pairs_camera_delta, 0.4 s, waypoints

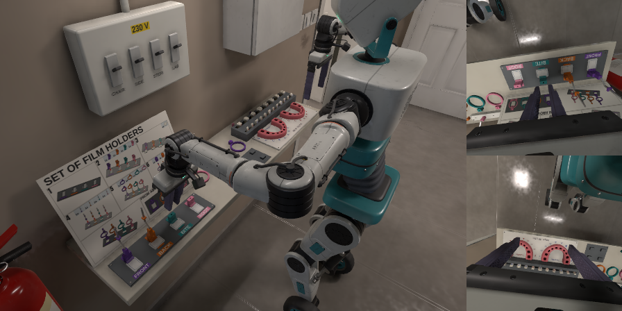R 338 -274 1256, -1 78 63, -59 50 -63, 128. L -185 143 910, -23 66 72, -59 49 -64, 22. Base. Camera 795, 2 -78 -63

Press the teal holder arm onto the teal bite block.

R: position x=+0 y=+0 z=+0 | L: position x=+62 y=-87 z=+110 rotation rx=+6.1 ry=-4.2 rz=+5.8 | base forward=+0 left=+0 turn_left=+0.0
